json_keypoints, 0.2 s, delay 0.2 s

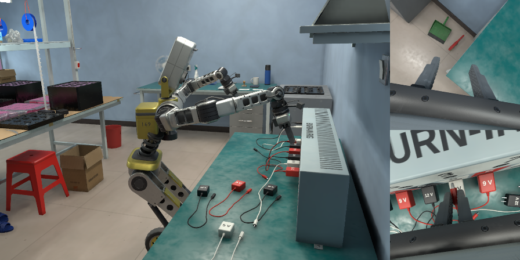R 592 -380 173, 36 -10 -93, -29 -96 -1, 10. L 450 353 206, 54 11 -84, 20 -98 0, 54. Base. Camera 215 -1741 605, -2 96 -27, 100 1 -3
{"right": {"points": [549.2, -368.2, 284.4, 596.8, -365.9, 173.3, 588.1, -394.9, 173.1]}, "left": {"points": [386.0, 339.3, 306.0, 457.7, 316.5, 205.5, 442.9, 388.8, 205.7]}, "base": [0.0, 0.0, 0.000]}

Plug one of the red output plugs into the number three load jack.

{"right": {"points": [552.0, -367.8, 284.6, 598.4, -370.6, 173.5, 592.7, -389.8, 173.4]}, "left": {"points": [385.8, 339.2, 306.3, 457.6, 316.4, 205.8, 442.7, 388.8, 205.9]}}
